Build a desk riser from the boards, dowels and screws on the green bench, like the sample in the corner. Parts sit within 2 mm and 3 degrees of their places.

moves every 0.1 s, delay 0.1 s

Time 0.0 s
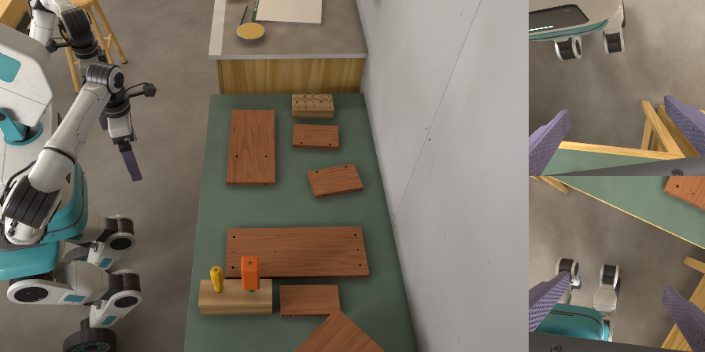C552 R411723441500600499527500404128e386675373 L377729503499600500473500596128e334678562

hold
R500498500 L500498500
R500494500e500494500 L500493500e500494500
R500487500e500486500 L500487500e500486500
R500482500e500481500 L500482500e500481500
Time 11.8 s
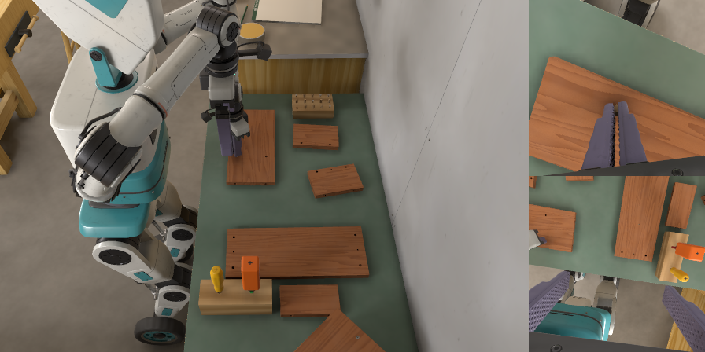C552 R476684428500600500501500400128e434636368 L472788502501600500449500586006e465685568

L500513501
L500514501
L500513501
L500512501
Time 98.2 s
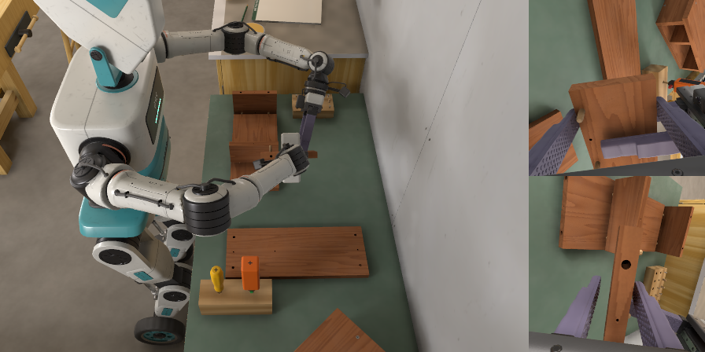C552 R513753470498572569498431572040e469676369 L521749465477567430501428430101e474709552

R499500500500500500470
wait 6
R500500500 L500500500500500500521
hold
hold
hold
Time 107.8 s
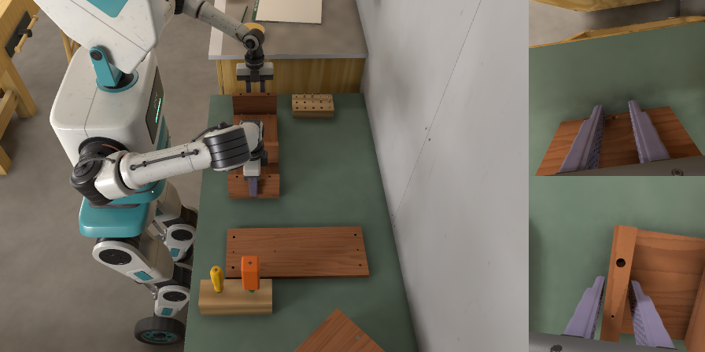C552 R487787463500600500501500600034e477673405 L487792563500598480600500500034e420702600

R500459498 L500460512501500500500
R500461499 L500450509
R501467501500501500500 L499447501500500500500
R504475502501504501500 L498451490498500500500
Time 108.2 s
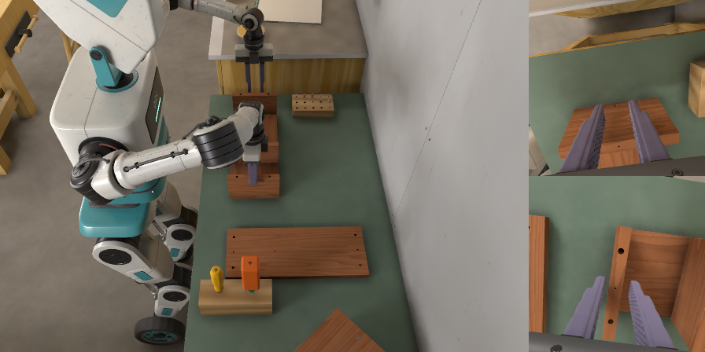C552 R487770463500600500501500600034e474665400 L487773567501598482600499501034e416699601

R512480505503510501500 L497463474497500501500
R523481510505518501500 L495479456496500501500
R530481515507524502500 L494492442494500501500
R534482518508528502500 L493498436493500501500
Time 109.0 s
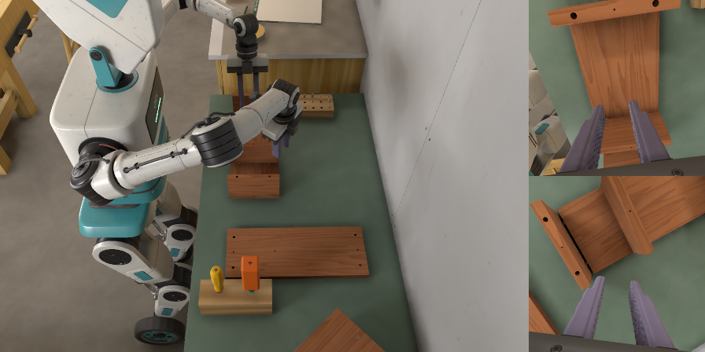C552 R510753476499598519563486576034e473664401 L483759524500595468600500501034e426696598

R510498536509529507500e502506517 L494501437493500500500
R493503534509529508500 L492503442494500500500
R477508529509529509500 L492507455494500500500
R467511521509529510500 L495512473
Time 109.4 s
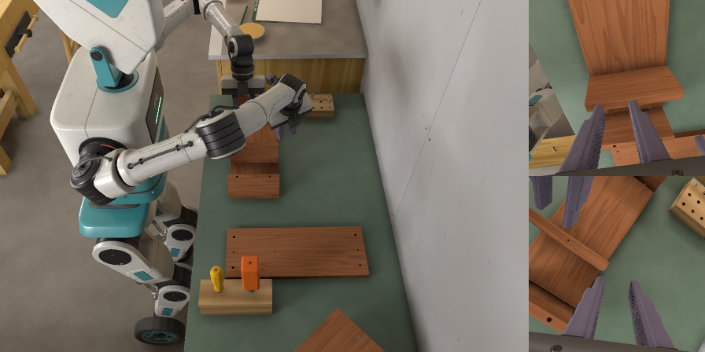C552 R511753491499595532592488538034e474667408 L479760497500591459600500500034e441697591

R466515515508526509500 L498512488498500500500
R472518509507520508500 L500507496
R481518505505513506500
R491515502502507504500
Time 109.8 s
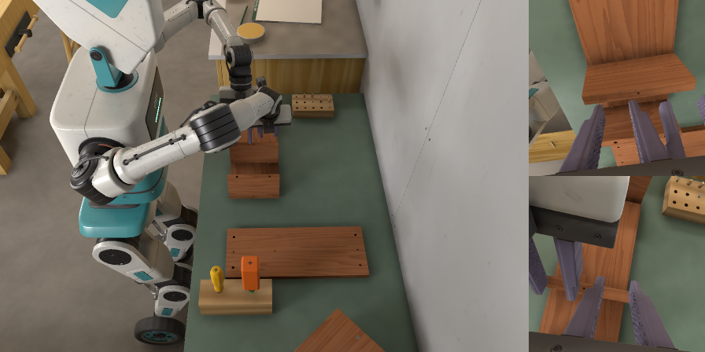C552 R498760497501590543600498503034e472662408 L478764492500590457600500500034e445699589

R497510501
R499505500
hold
hold
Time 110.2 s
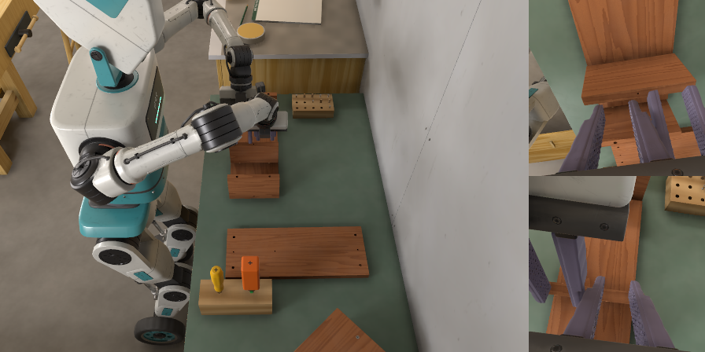C552 R496764498500590544600500499034e473663409 L478764492500590457600500500034e445699589

R499504500 L499504500
R498511499500499500500 L498511499
R498518499500498500500 L498517498
R499521500 L499521499
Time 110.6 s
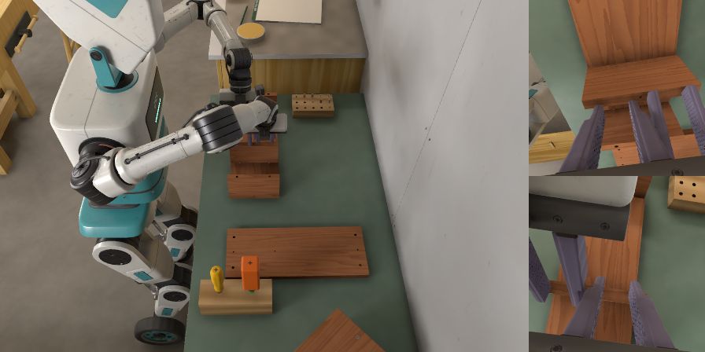C552 R496767497500590544600500500034e473664410 L478767492500590457600500500034e445700589

R499525499 L499524500
R500528500 L500526500
R499527499498500501500 L499524500
R499526499 L499523500501499500500
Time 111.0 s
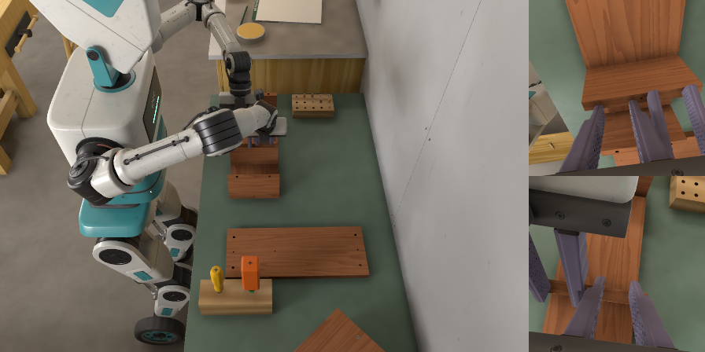C552 R496769498500589545600499501034e474667410 L478769492501590456600499500033e445702589

R499525499 L499522500
R499524499
R499523499 L499520500
hold
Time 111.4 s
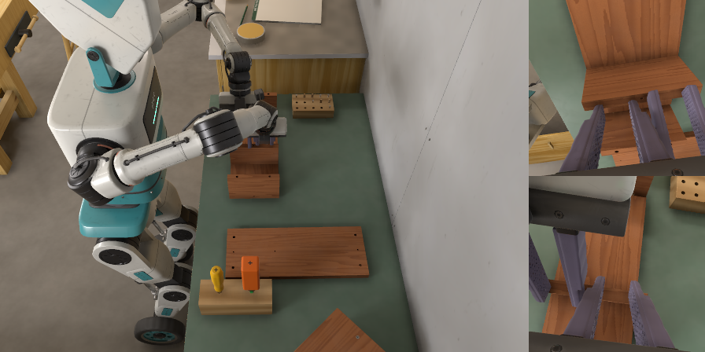C552 R496769498500589545600500501034e475667409 L478769492501590456600500501033e445702589

L499520500501500500500
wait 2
R499518499498500500500 L499520500501500500485
R499511499
R500496495499500500500
R500478490500499500500 L499519500
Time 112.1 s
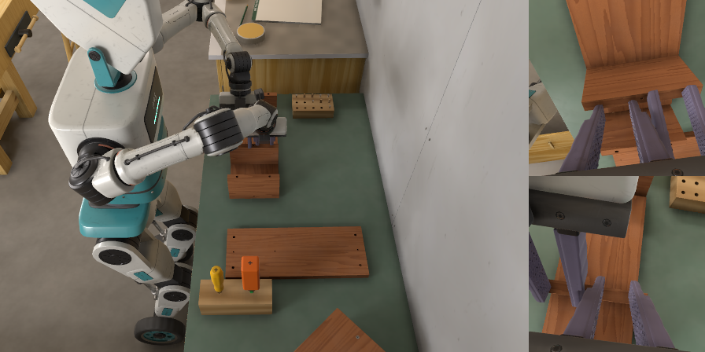C552 R495769497500590544600500501034e474666410 L478769492500590456600500500029e445702589

R503456489 L501514501
R502448488501500500500 L501507502
R502459492 L502492507
R500478497 L504478515
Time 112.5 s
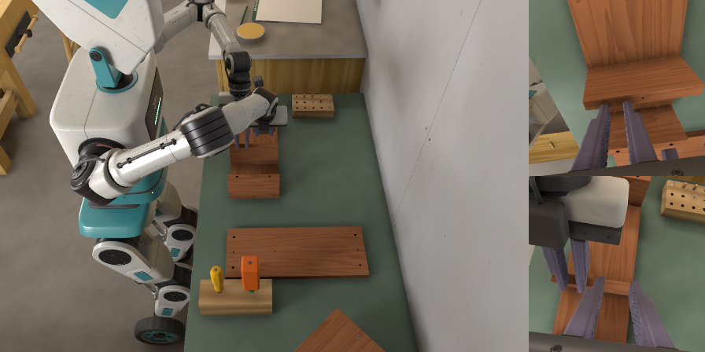C552 R496751492500589546600499501034e470657401 L477769492500590457600500500018e445702589

R500507501 L512475527502500499500
R500529501 L520484538504500499500
R501529500 L531500547507500500500
R501516500 L538513553509500500500
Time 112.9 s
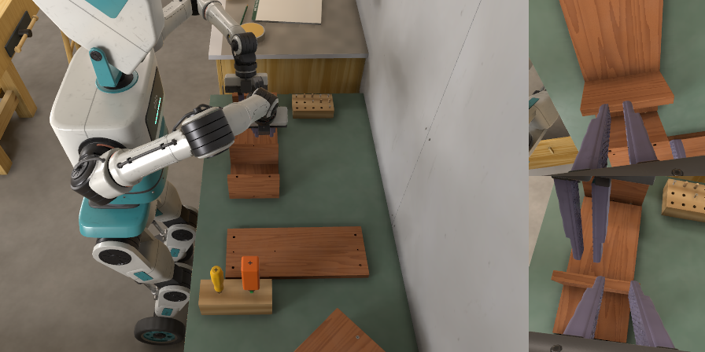C552 R496755492500589545600500501034e470657401 L484760506501592461600499501018e439699592

R500506500 L541518554510500500500e506499497
L541518555511500500500e511498494
L542518556511500500500e514499492
L542518556511500500500
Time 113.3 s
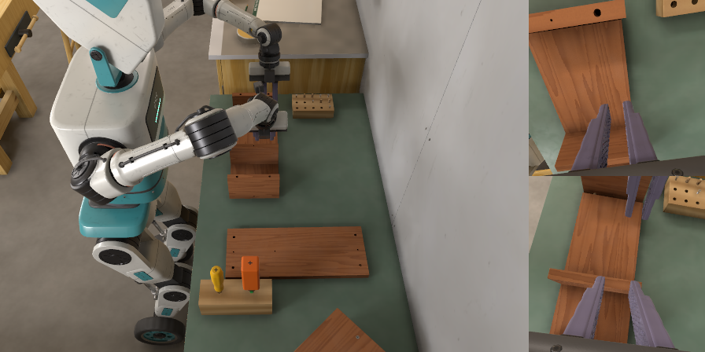C552 R496757492500589546600499501034e471659401 L502767530500597474600500500018e440698592

L542518556511500499500
L542518555511499499500
L542517555511499499500
L539517552511500499500
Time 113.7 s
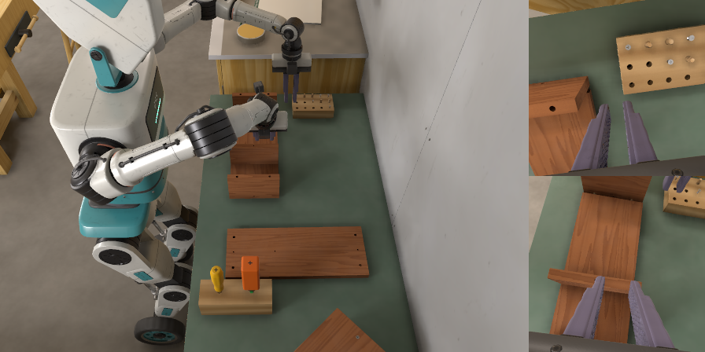C552 R496757492500589545600499501034e471659402 L521775554500599489600500501018e448699586

L531513541509500499500
L522509528506500499500
L512505514
L504502504502500499500
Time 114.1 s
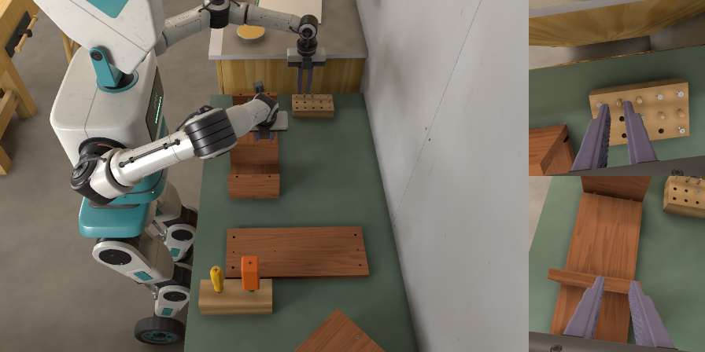C552 R496757492500589545600499501034e471659402 L532779570500600498600500501018e458701578

hold
hold
L501507500
L502513499501500500500
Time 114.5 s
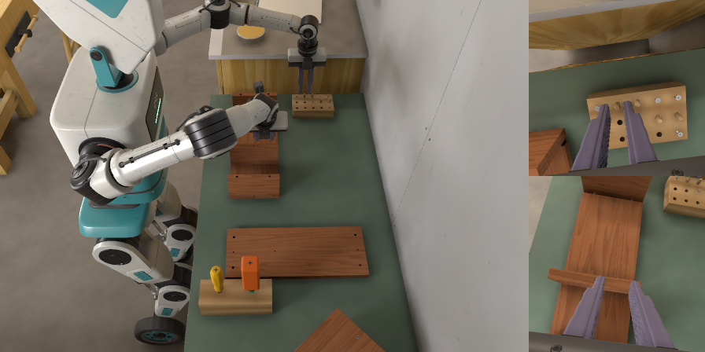C552 R496757492500589546600499501034e471659402 L533780571501600500600499501018e458702577

L501515499
L500513500
L500508500
hold
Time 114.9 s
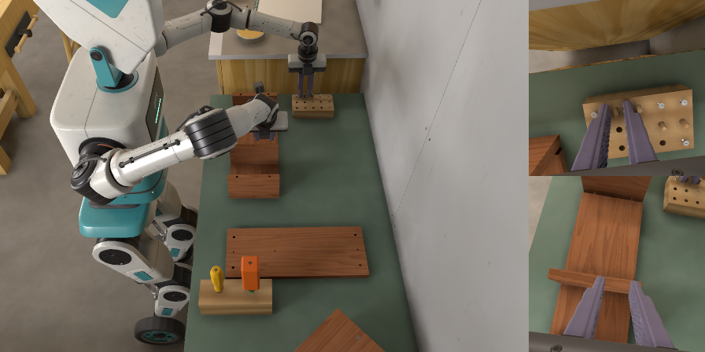C552 R496757492500589546600500501034e471659402 L533786571500600501600500501018e459704576

hold
hold
L500500500500500500481
hold
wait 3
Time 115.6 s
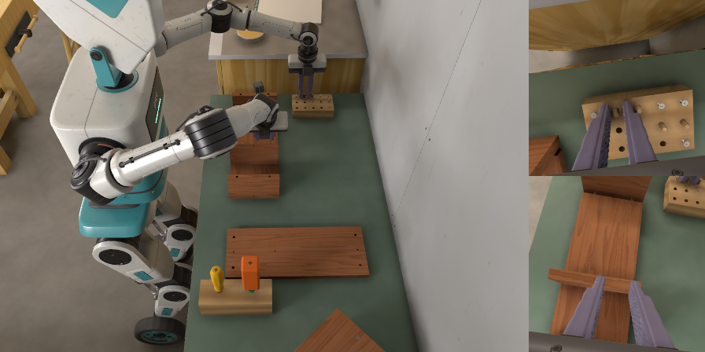C552 R496758492500589546600500501034e471659402 L533786570500600501600500501008e459704576

hold
L500497500
L500493500
L500487500
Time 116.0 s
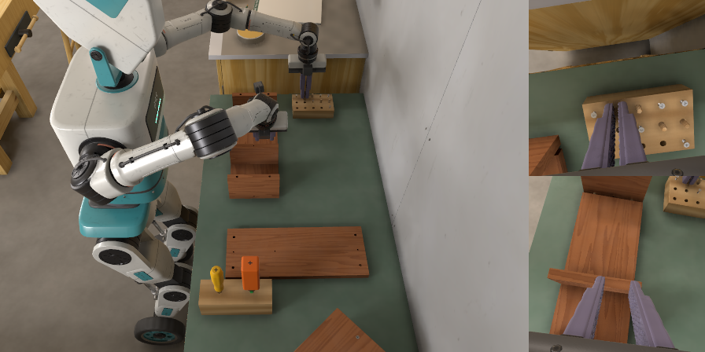C552 R496758492500589546600500501034e471659402 L533785570500600501600500501006e459704576

L500482499
L500478500
L499474500
L499474500
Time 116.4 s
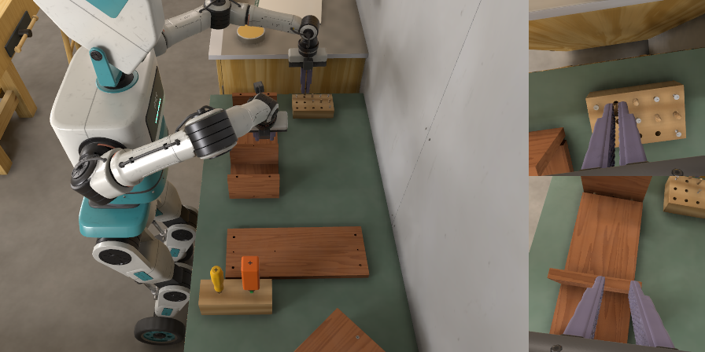C552 R496758492500589546600500501034e471659402 L533778570501600501600499501006e459701577

L500477500
L500484500
L500493500
hold
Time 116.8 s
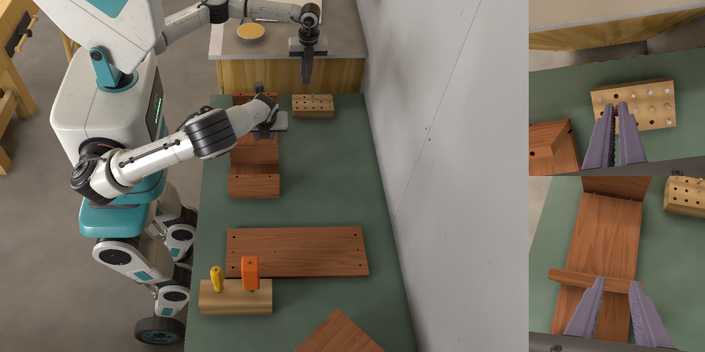C552 R496758492500589546600500501034e471659402 L533767570500600501600500501006e458697578

hold
B500500499
B501500489
B503500472
L501500498 B505500457
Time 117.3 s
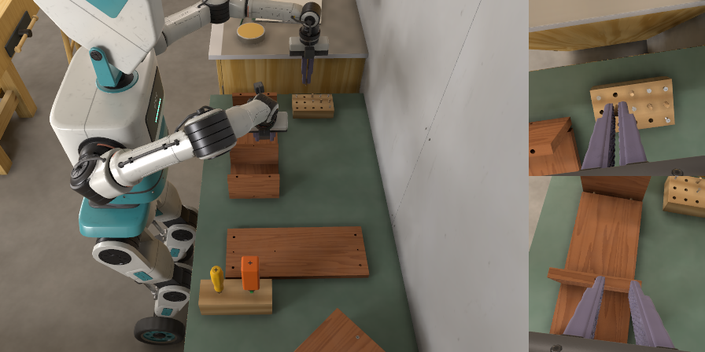C552 R496757490501589545600499499034e469659399 L536767567501600500600499498006e463697575

R501500498 L502500497 B505500452
B504500458
R499500500 B502500474
L499500502
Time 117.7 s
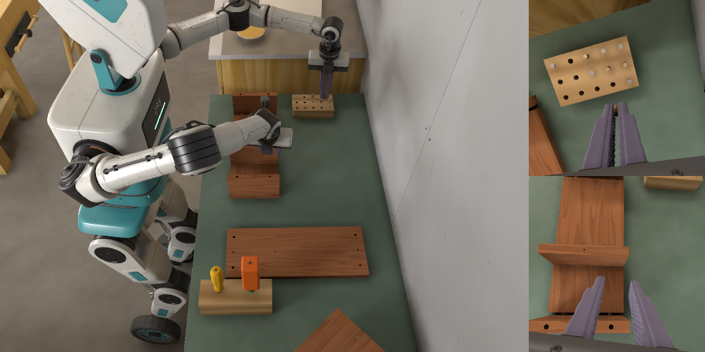C552 R501757476506589545599500487034e463659390 L549768548500600501599500486006e476697566

R499500502 L499500503
L499500502
hold
hold
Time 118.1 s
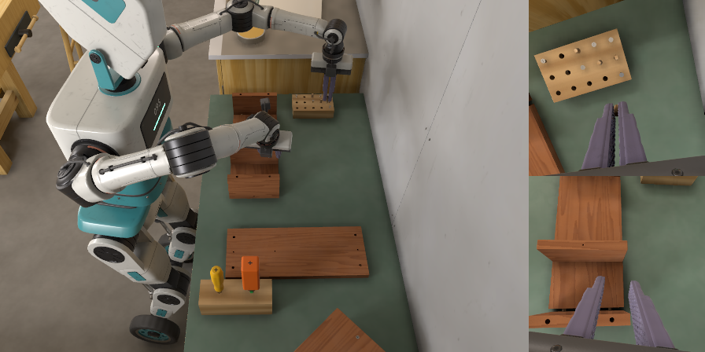C552 R501757475507589545599500486034e462659389 L550767546500600500599500485006e477697566

hold
hold
R498494490 L493499490500504500500
R496486478 L486499477500508500500
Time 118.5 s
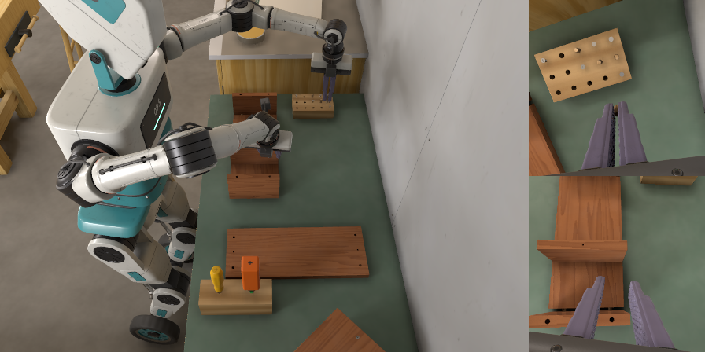C552 R501757475507589545599499486034e462659389 L550767546500600501599500485006e478697566

R494477462 L477497462500513500500
R492471451 L469497451500517501500
R491468445 L465497446500519501500
R491466443 L464497444499520501500
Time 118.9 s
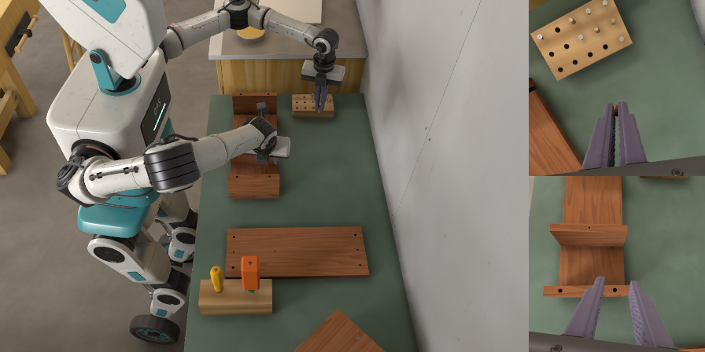C552 R498746456507589545599499485034e450653369 L539766528501600501593500463006e476696568

R491466444 L464497443499520501500
R491467446 L464497443500520501500
R492473455e469506467 L464497443500520501500e513495480
R494480466e479512474 L464497443499520501500
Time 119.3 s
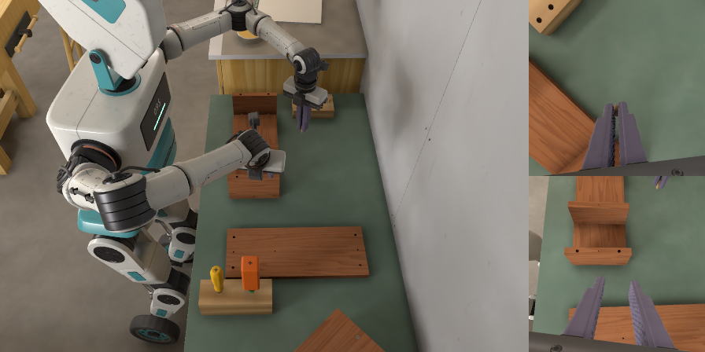C552 R494733435508589546599499485034e437653354 L525765506501600501580500440006e478696565

R497489481e490510485 L465498444499520501500
R500497493 L465498444499520501500
L465497445499520501500
R500500500 L467497448500519500500
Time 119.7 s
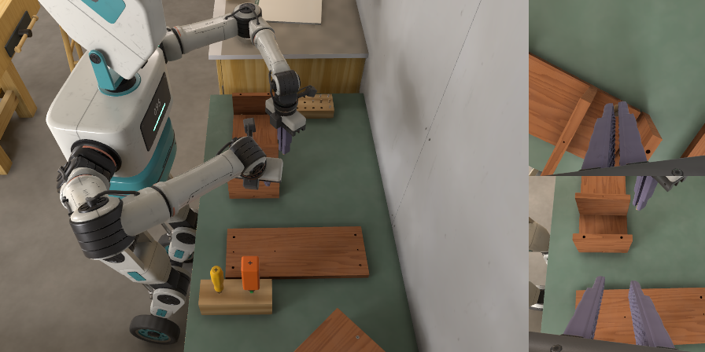C552 R493727425507589545599500485034e431656347 L507764478500600500554500416006e487694547

L474498459500514500500
L483498472499509500500
L492499487499505501500
L497500497
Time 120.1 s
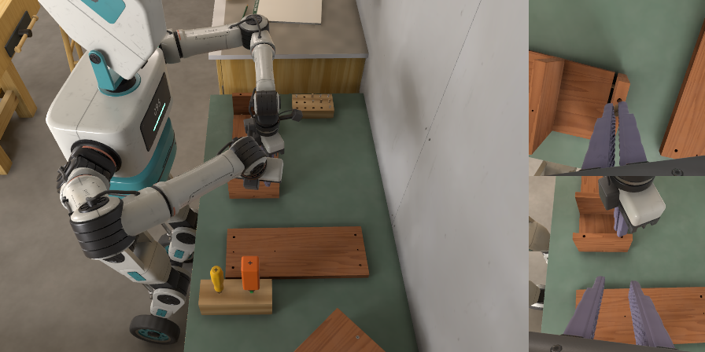C552 R493727425507589545599500486034e431656347 L497763462501600501538500407006e490694537

hold
hold
L507504503
L512507505
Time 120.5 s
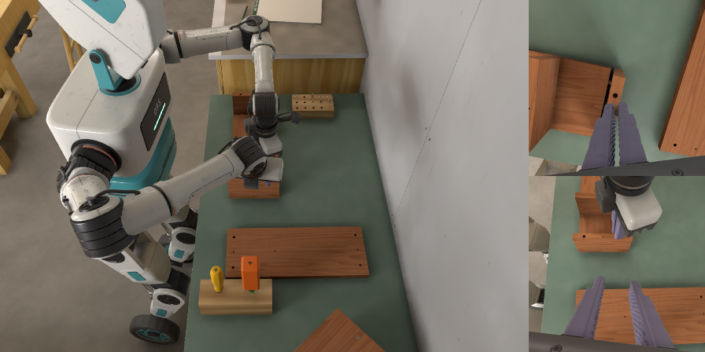C552 R493727425507589545599500486034e431656347 L496763462500600500536500407006e490694536

L508506504499499500500
L502505501
L500507500500500499500
L500508500
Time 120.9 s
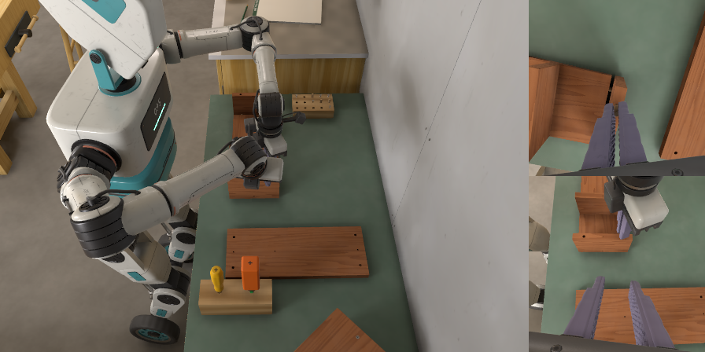C552 R493727425507589545599500486034e431656347 L500765463500600499537499407006e489695538

hold
L501502500
hold
hold
L501510500
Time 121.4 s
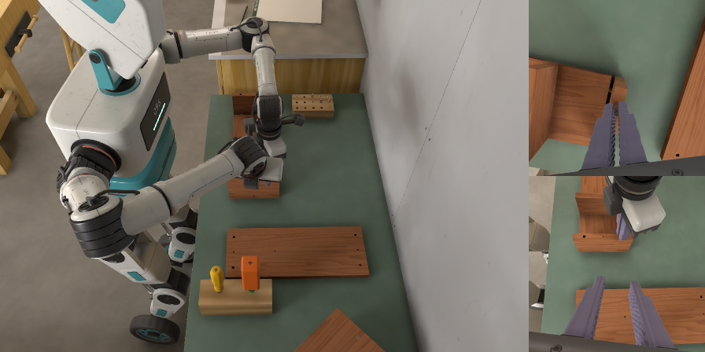C552 R493727425507589545599500486034e431656347 L499767463500600500537500407006e490696538

L501517500
L501517500
L501517500
L501516500
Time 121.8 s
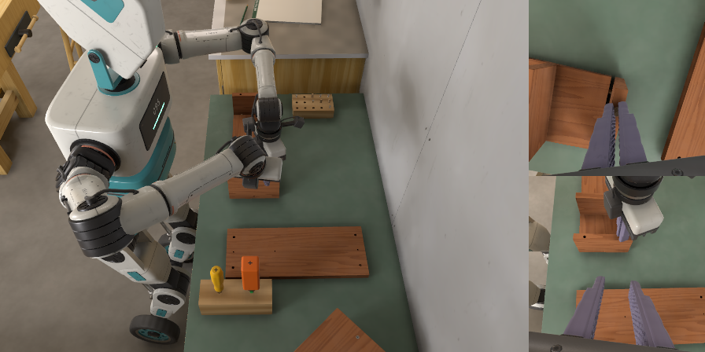C552 R492727425507589545599499486034e431656347 L499769463501600500537499407006e490697538

hold
L501508500
L501503500
L501502500
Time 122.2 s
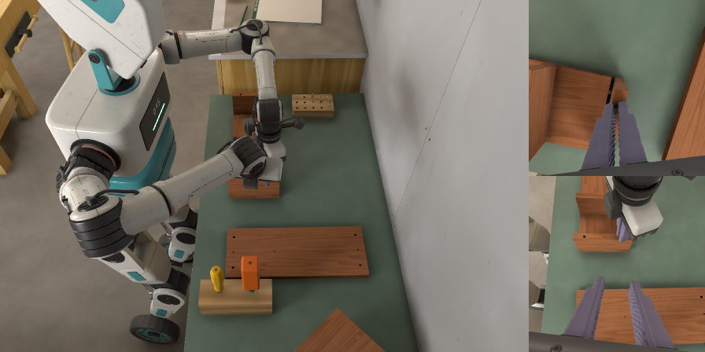C552 R492728425507589545599500486034e431656347 L500770463500600500537500407006e490698537

hold
hold
hold
L500500500
hold
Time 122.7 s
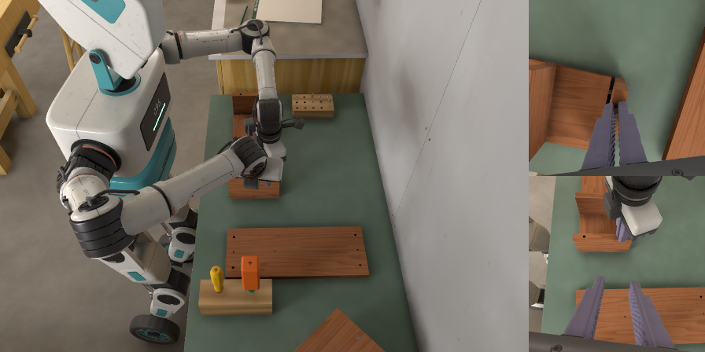C552 R493727425507589545599500486034e431656347 L500770463500600500537500407006e490698538

hold
hold
L500500500500500500512
hold
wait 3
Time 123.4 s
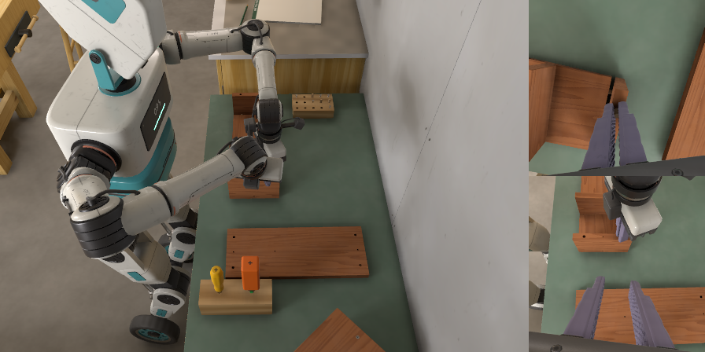C552 R493727425507589545599500486034e431656347 L500770463500600500537500407016e490698538

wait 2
L501497500
L501493500
L501488500
L501484502
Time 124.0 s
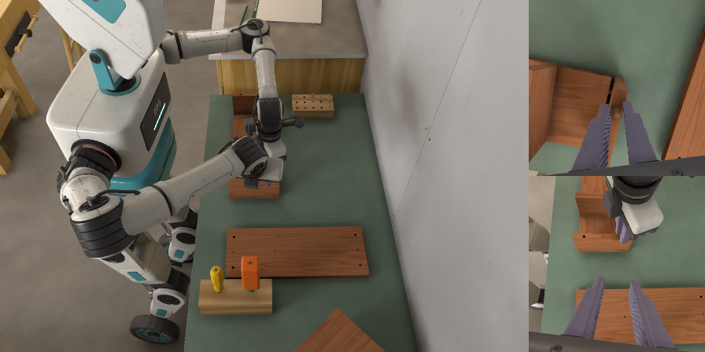C552 R493727425507589545599500486034e431656347 L500768463500600500537500407018e490696538

L505484512
L512488526
L519494540
L525498552
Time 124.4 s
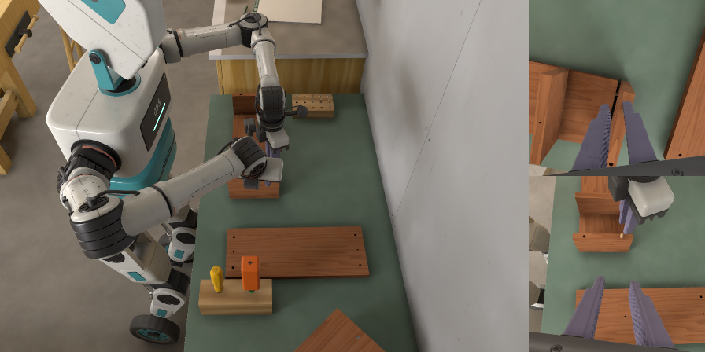C552 R493727425507589545599500486034e431656347 L504762471501600500537500407018e487694547

L527500558
L528501559
L528501559
L528500559
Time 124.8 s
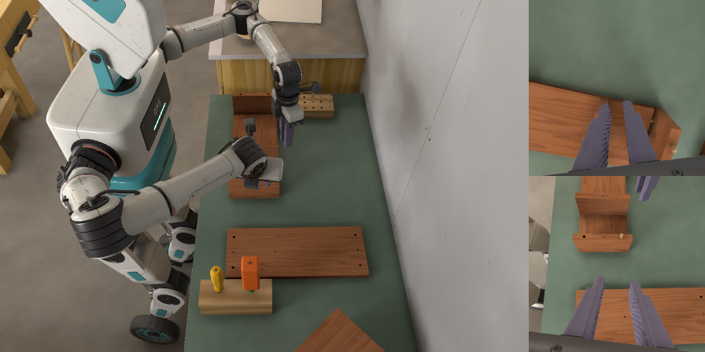C552 R493727425507589545599500486034e431656347 L514762493500600499537499407018e480695561

L528501559
L528502559e485499519
L528505558e489499513
L528509557
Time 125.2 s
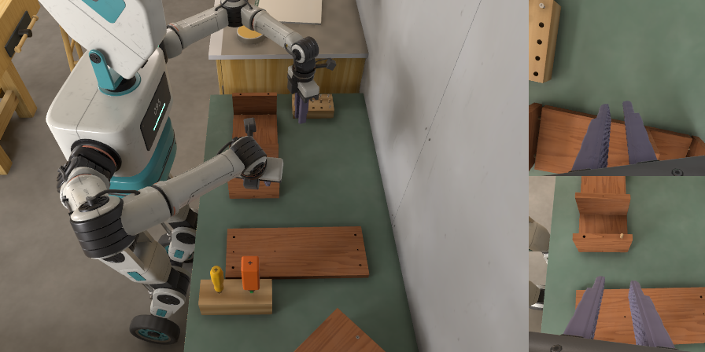C552 R493727425507589545599500486034e431656347 L527762519500600499537499407018e473696572

L528515556
L527520555
L526525553
L525527549
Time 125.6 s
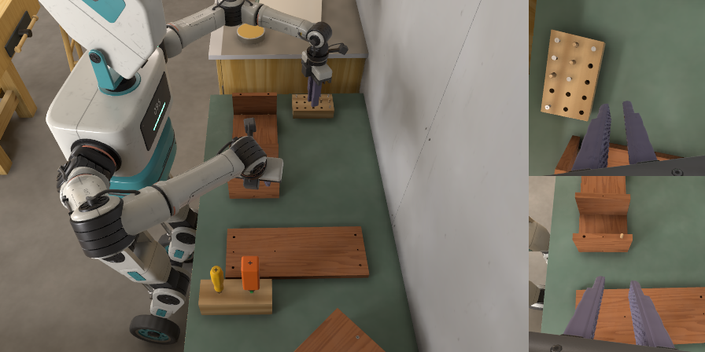C552 R493727425507589545599500485034e431656347 L539768544499600499537499407018e470698575

L519524539
L513518526
L508509513
L504503503
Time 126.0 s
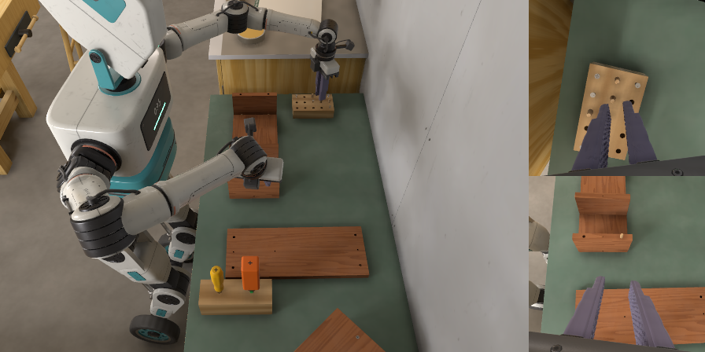C552 R493727425507589545599500486034e431656347 L547779563499600499537499407018e473703571

L501500500
hold
hold
L500505500
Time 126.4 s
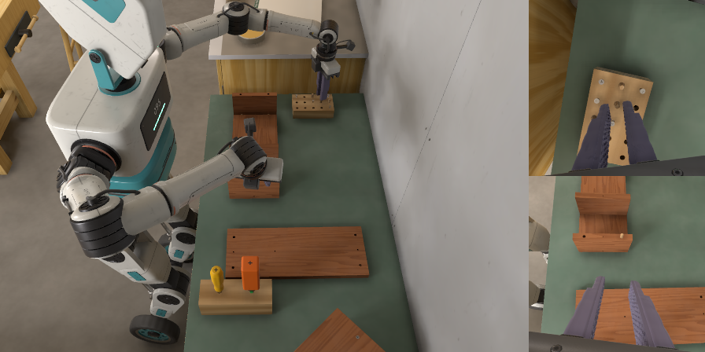C552 R493727425507589545599500486034e431656347 L548779563500600499537499407018e473703571

L500511500501500500500
L500515499
L500514499
L500509500
